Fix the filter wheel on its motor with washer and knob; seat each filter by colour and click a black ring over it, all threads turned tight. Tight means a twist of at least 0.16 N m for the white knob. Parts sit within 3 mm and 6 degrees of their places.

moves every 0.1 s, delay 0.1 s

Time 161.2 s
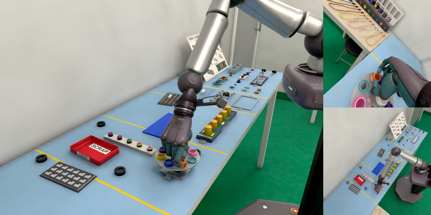C524 R513613404498600497464497407012t518528607i518564608m507545563r490543556l478542551e557500484

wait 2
R503499501t501507496i502491496m500500501r500500501l501499501
R504500501t501510495i502488494
R504501501i502487494
R503503501t500511495r500501500
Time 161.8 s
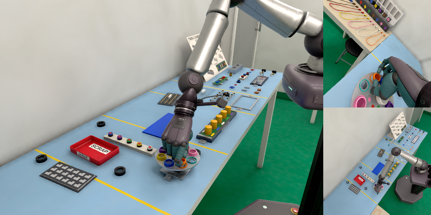C524 R514613404498600497464497407012t518528607i518564608m507545563r490542556l478542551e557499484

R502504501t500510495i502488495m500500499r500501499l500500499
R501505501t500506497i502492497
R501507500t500505497i501493497
R501509500
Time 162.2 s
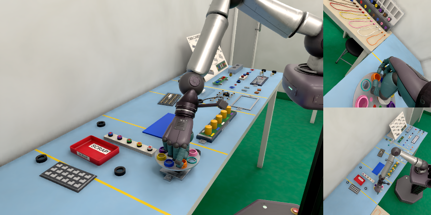C524 R514614405498600497464497407012t518528607i517564609m507545563r490543556l478541551e556500484

R501508500t500506497i501492496
Rt500507497i502491496
R501501501t500508496i502490496
R501498501t500509496i502489496
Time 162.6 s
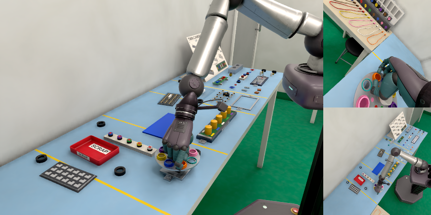C524 R514616404498600497464496407012t518528607i518564608m507545562r490543556l478541551e556502484

Rt500510495i502488495
R502498501t500511495i502487495
R502498501i502487494
hold
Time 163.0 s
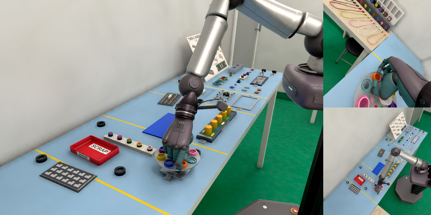C524 R514616404498600497464497407012t518528607i518564608m507545562r490543556l478541551e556501484

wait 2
Rt500506497i501493497
Rt500500499i500499500
Rt500498500i500502500
Rt500495500i500504500
Rt499491500i499510499m500499503r500499502l500499501
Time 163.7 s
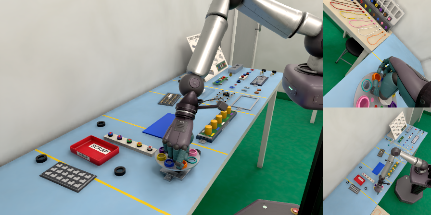C524 R514615404498600497464497407012t518527607i518564609m507545562r490543556l478541551e556501484

Rt499495499i499508499m500499506r500496504l501498505
Rr500499505l500499504
Ri499501500m500500506r500499503l501499503
R501496501m500500506r500501504l501500504
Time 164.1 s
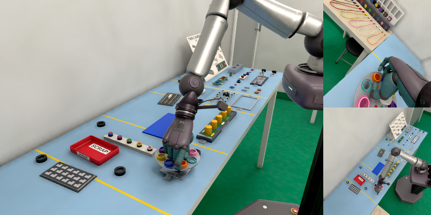C524 R514615404498600497464497407023t517520606i517573608m507544568r490540560l478540554e556501484

R501490501i500499500l501499504
R501481501m500500503r500501503
R501473500r500500502l500500502
R502466507500501500500
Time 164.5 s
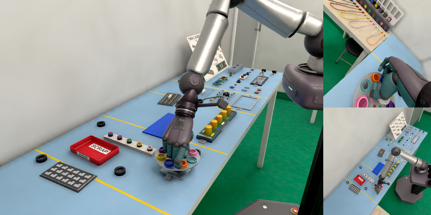C524 R514613405498600497464497407023t517521606i517573608m507544573r490541564l479539558e557499484

R503461518500503499500r500499501
R505463538500507500500r500499501
R507472559500512500500
R510483575500515500500
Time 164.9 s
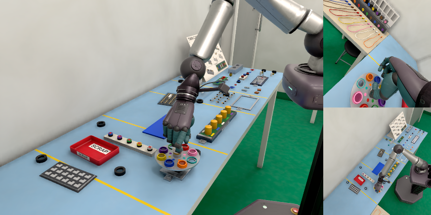C524 R515601409498600497461497408022t517521606i517572608m507544574r490541565l478539560e563490488

R511492584500516500500
R511497586499517500500
R511499587500517500500
R511500586500517499500
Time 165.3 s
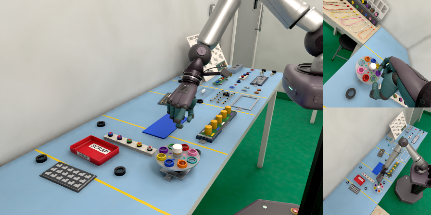C524 R518597435498600497445496416022t517521606i517572608m507544574r490540566l478539560e575484505

R511500586500517499500
R511500586500517500500
R511499586500517500500
R511499586500517500500e547500531
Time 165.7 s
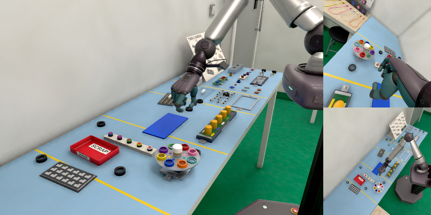C524 R522597463497600497430496429022t517521606i517572608m507544574r490540566l478539560e590483521

R511500586500517500500e545501527
R511500586500517500500e543502523
R511500586501517500500e541504521
R511500586501517500500
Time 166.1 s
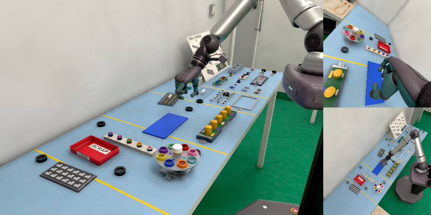C524 R525597492497600497417496444022t517521606i517572608m507544574r490540566l478539560e606484531

R511499585501517500500
R510499586500517500500
R510499585500517500500
R511500586500517500500
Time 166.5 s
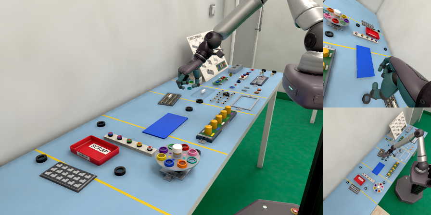C524 R529597520496600499408496461022t517521606i517572608m507544574r490540566l478539560e619486537

R511499585500517500500
R511500585500517500500
R511499585501517500500
R511499585501517500500
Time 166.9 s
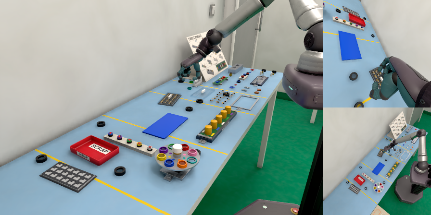C524 R532597549496600499402496479022t517521606i517572608m507544574r490540566l478539560e626490541

R511499585501517500500
R511500585500517500500
R511502585500517500500
R510512580501516500500
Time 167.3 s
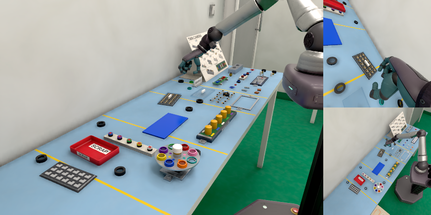C524 R536597577496600499400496499022t517521606i517572608m507544574r490540566l478539560e627496544

R509527572501515500500
R507542555501512500500
R505550535
R502547517501504500500
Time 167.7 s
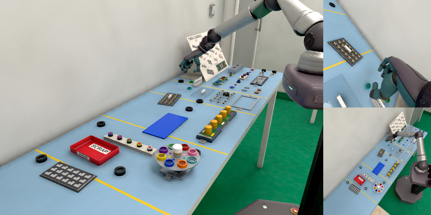C524 R539605602496600500401496516022t517521606i517572608m507544574r490540566l478539560e623508549

R501538506
R500526501
R501518499
R501511499
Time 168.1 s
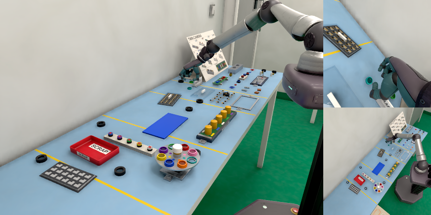C524 R540619607497600500402497519022t517521606i517572608m507544574r490540566l478539560e621520552

hold
hold
hold
hold
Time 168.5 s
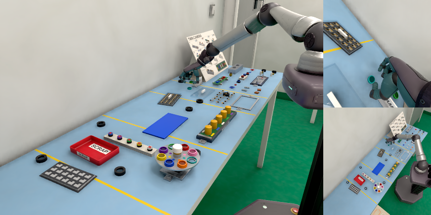C524 R540622607496600501402496519022t517521606i517572608m507544574r490540566l478539560e621522552

hold
hold
R500499498
R500499497
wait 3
R502508500
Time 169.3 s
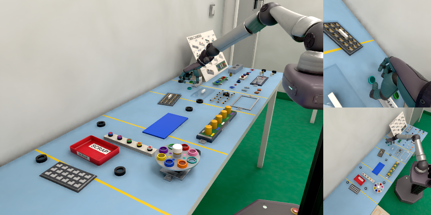C524 R540622606496600501402496519022t517521606i517572608m507544574r490540566l478539560e621522552

R503517500
R503521499
R502518499
R501511499
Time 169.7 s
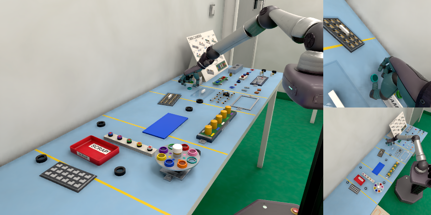C524 R540627606497600501402496519022t517521606i517572608m507544574r490540566l478539560e621525553

hold
hold
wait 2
Rt500505500i500495500
hold
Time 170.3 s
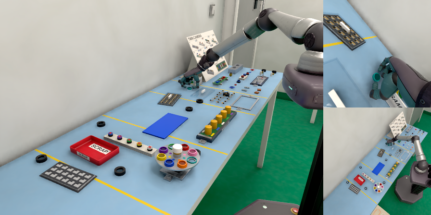C524 R540629607496600501402496519022t517521606i517572608m507544574r490540566l478539560e621528553

Ri500495500
Rt500502500i500495500
Rt500502500i500495500
Ri501495500
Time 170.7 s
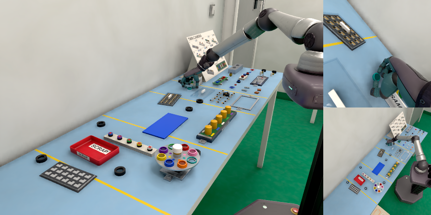C524 R540629607496600501402496519014t517526606i517566608m507544574r490540566l478539560e621528553

Rt501503500i501495500
Rt500499500i500499500
Rt500502499i500497498m500500499r500500499l500500499
Rt500503498m500500497r500500497l501500497
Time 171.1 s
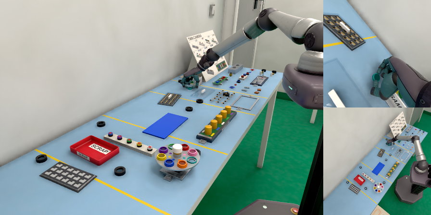C524 R540629607496600501402496519012t517526607i518563608m507544574r490540566l478539560e621527553

R500494499t501505498i501496498
R500485499t500503499m500500497r500500497
R500471499t500502499i501496498m500500497r500500497l500500498
R501458499t499501499m500500497r500501498
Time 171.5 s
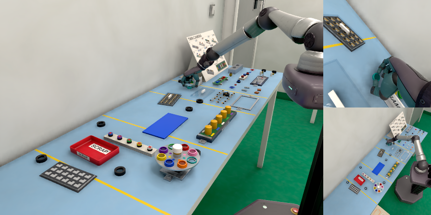C524 R540627606496600501402496519011t518528607i518564608m507544570r490540562l479539557e621526553

R501449497l500501498
R501444493500498500500i500496499
R499444479499494500500
R498448461500488500500
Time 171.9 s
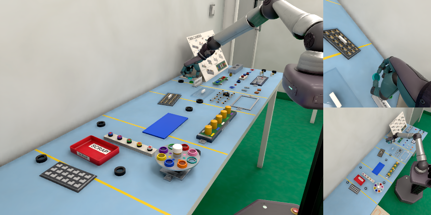C524 R540611605496600501402496518011t517528607i518564608m507544568r490541561l479540555e623515551

R496459441500482500500
R495473428500477500500
R494487420499474500500
R494495417499473500500t500502499i501495498r500500499
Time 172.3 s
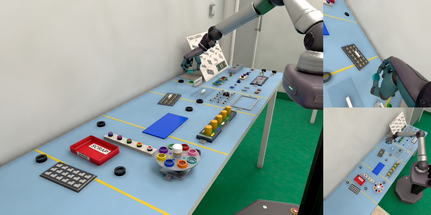C524 R539598587496600500400496498011t517528607i518564609m507544568r490541561l479540555e627501547

R494498416499473500500t500503498m500500499
R494498415500473500500i501494497m500500498r500501498l500501499
R494499415500473500500t499504498m500500497l500501498
R494499415500473500500t499502499i501495498
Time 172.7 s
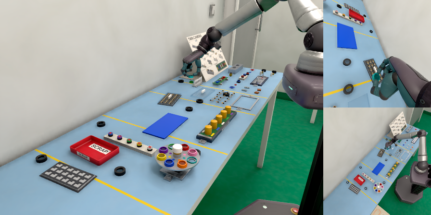C524 R536597560497600499405497468011t518528607i518564609m507544567r490542559l478541554e629496544

R494499416499473500500t499502498
R494499416499473500500
R495499416500473500500i501496498m500500501l500500501
R494499416500473500500t500501499m500500502r500500501l500499501
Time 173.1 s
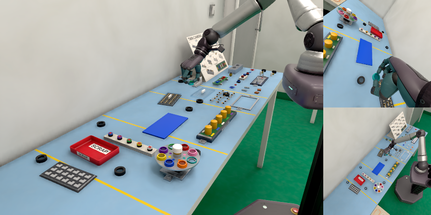C524 R533597532497600498420496441011t517528607i518564609m507544565r490542558l478541553e625493543

R494499416500474500500l501499502
R494499416499474500500m500500502r500499501
R495499416499474500500
R495500416500473500500
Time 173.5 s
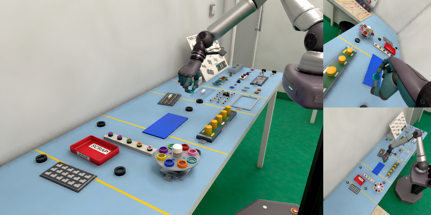C524 R530597505498600497441497419011t517528607i518564609m507544567r490541560l479540554e615492540

R494499416500473500500
R494500416500473500500
R494499416500474500500
R495499416500474500500
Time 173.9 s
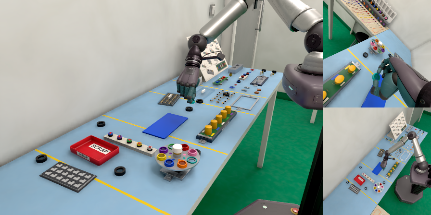C524 R528597477499600497469497405011t517528607i518564609m507544568r490541560l479540555e600493535

R494499416500474500500
R495499416499473500500
R494499417499473500500
R495500417499473500500
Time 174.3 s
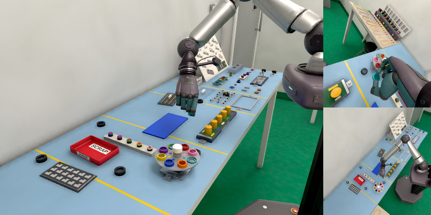C524 R525597449500600497498497400011t517528607i518564609m507544568r490541560l479540555e582496524

R495501418500474500500
R495504418500474501500t499502498i500495497m500500499
R496510427500477501500t499503498r499501499l500501499
R497519442500482501500i501494497m500500498r499501498l500501498
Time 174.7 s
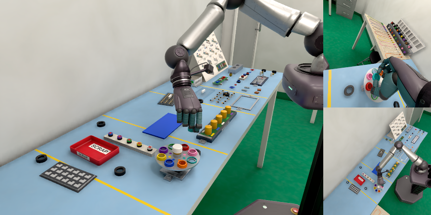C524 R523598422501600497528497404011t517528607i518564608m507544567r490541560l479540554e565502507

R498527462500488500500t500504498m500500497
R499531480r500501498l500501498
R500529493m500501498r500501498
R501525499t500502498i501495498l500500499
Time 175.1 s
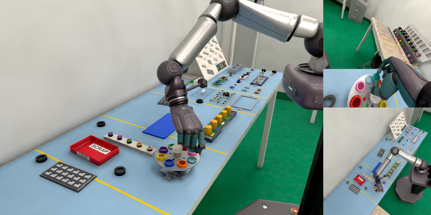C524 R521607409502600497541497409011t517528607i518564608m507544564r490542557l478542552e555511494

R502517501t499501499i500496499m500500501r500500501l501499501
Rm500499503r500499502l501499502
R501503501i501496498r500499503
Rm500500502
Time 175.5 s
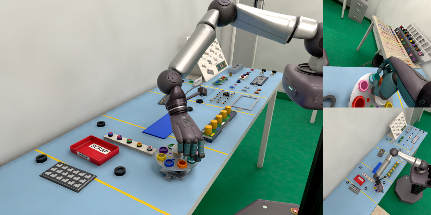C524 R522613409502600497541497409011t517528607i517564609m507544566r490542558l479541553e553516493

hold
hold
R501500503t500504497i501493497
R502501504t500507497i501491496m500500499r500500499
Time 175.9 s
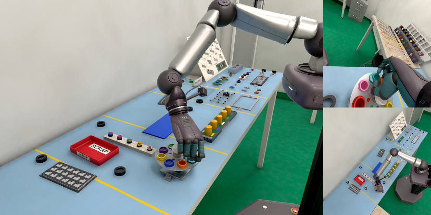C524 R522613409501600497541497409011t517528607i518564608m507544567r490542560l479541554e553516493

R502502504t500509496i502489495m500500498r500501498l500500499
R502503502t500508496i502490495m500500497r500501497l500501498
R502504501t499504497i501493497
R501505501m500501498r500501498l500501498
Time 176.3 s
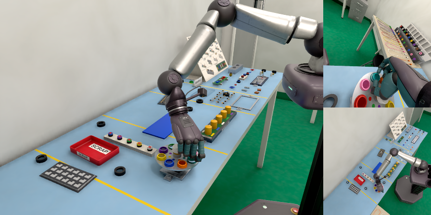C524 R522614410502600497541497409011t517528607i518564608m507544565r490543557l478541552e553516494

R501508501
R501509501
R501508500500501500500
R501505500500502500500t500504498i502492496
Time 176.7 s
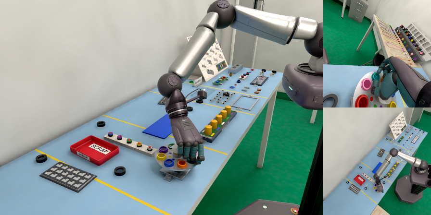C524 R522615410502600497541497409011t517528606i518564608m507545563r490543556l478542551e553518493

R501502500t500505498i502490496
R501499500500502500500t500507498i502489496
R501498500t500508497i502488495
Rt500509496i502487494
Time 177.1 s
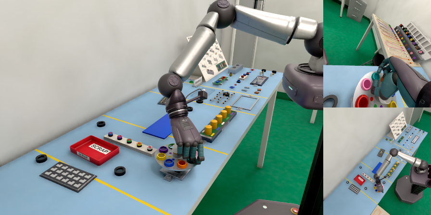C524 R522615410502600497539497408011t517528607i518564608m507545563r490543556l478542551e553518493

Rt500510495
Rt500508496i501489495m500500499
Rt500505498i501492497
Rt500503498i501493497
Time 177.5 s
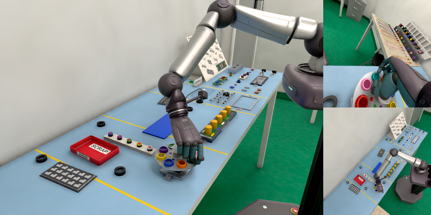C524 R522615410502600497539497408011t517528607i518564608m507545563r490543556l478542551e553517493

hold
hold
R502500502
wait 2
R501500502
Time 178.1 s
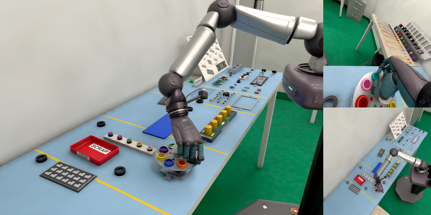C524 R522615410502600497539497408011t517528607i518564609m507545562r490543556l478542551e553517494

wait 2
R501500501t500502499i501496498
Rt501500500i500499500
Rt500498500i500502500
Rt499495501i499504500
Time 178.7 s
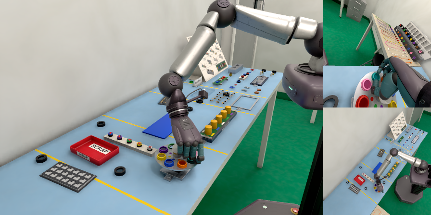C524 R522615410502600497539497408011t517528607i518564609m507545562r490543556l478542551e553517494

Rt499491500i499510500m500499503r500499502l500499501
Rt500494500i499508499m500499506r500500504l501497503
Rt500498499i499504499m500500507r500499505l500499504
Ri500500499m500500506r500499503l500499503
